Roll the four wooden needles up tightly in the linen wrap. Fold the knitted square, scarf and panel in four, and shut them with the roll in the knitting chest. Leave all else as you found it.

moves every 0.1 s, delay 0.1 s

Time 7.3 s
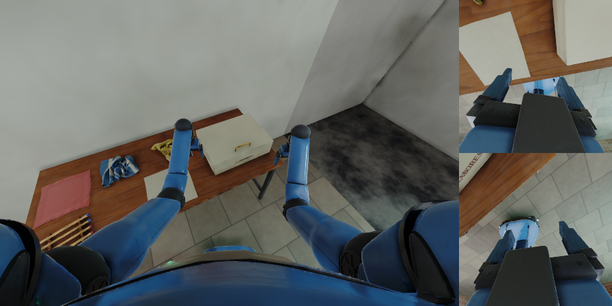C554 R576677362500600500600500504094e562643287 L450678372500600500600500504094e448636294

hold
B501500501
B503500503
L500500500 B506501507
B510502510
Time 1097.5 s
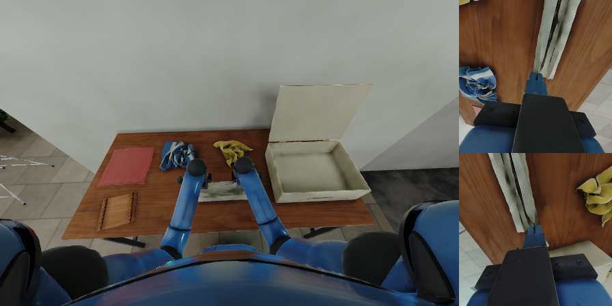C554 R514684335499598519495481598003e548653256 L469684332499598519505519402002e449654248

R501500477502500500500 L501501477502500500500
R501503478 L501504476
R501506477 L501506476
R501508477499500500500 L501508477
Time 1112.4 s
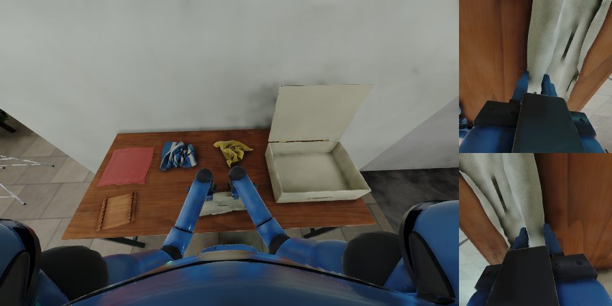C554 R510708329500600500495500600034e547653259 L473708326500600500505500400029e450654250

R500494500 L500493500
R500494500500500500497 L500494500500500500497
R500496500 L500496500
R500498499500500500497
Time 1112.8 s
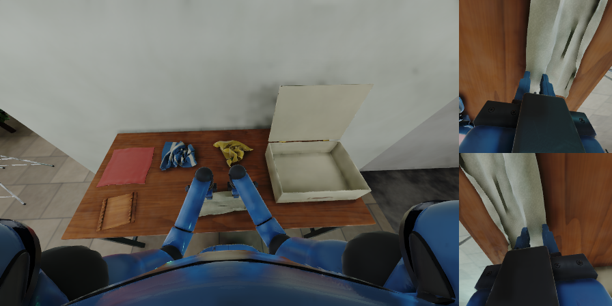C554 R510705329500600500495500600028e546653259 L473705326500600500505500400023e450654250

hold
R500500500500500500497
R500500500
R500499500500500500528 L500500500500500500527
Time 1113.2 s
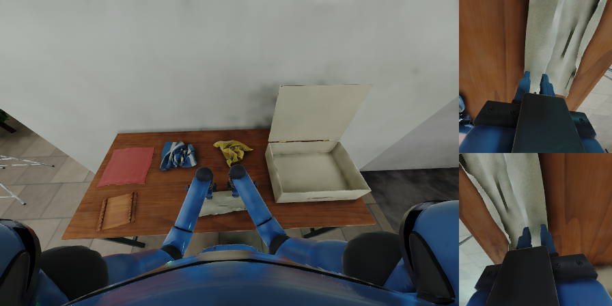C554 R510705329500600500495500600022e547653259 L473705326500600500505500400023e450654250

L500499501
R499498501500500500540 L500498501500500500540
R499498501500500500540 L500498501500500500540
R500500501500500500529 L500499500500500500540
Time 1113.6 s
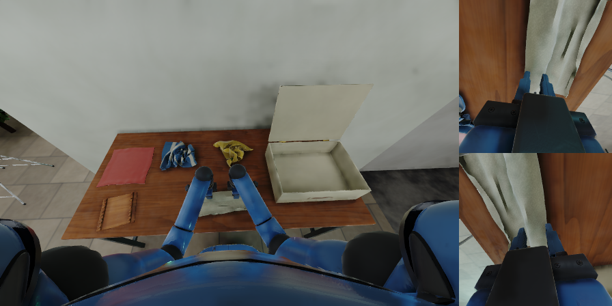C554 R509704329500600500495500600055e546653259 L473704327500600500505500400035e450654251

R500500500 L500500500500500500536
hold
hold
hold
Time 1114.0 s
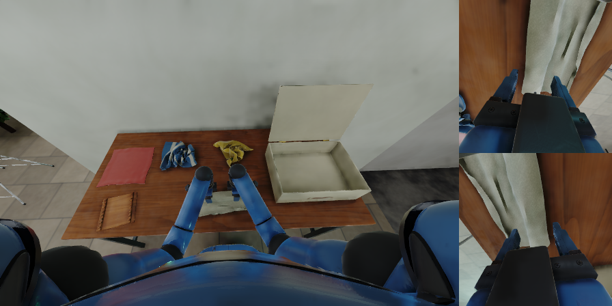C554 R509704329500600500495500600070e546653259 L473704327500600500505500400071e450654251

R500501500 L500501500
R500503500 L500502500
R500505500 L500505500
R500507500 L500507499
R500508500 L500508499
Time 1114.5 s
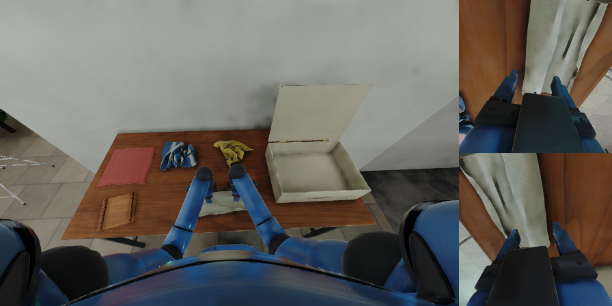C554 R509706329500600500495500600070e546653259 L473706327500600500505500400071e450654250

R500508500 L500508500
R500509499 L500509500
R500509500 L500509500
R500508500 L500507500
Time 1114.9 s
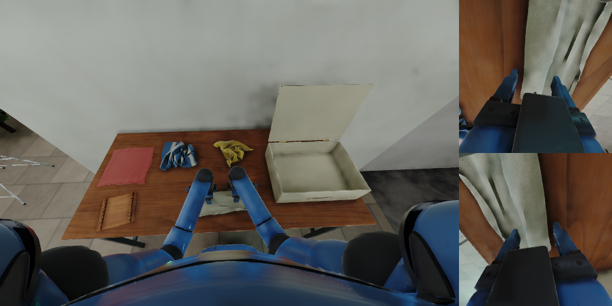C554 R509709329500600500495500600070e546653259 L473710327500600500505500400071e450654250

R500506500 L500506500
R500505500 L500505500
R500504500 L500504500
R500503500 L500503500
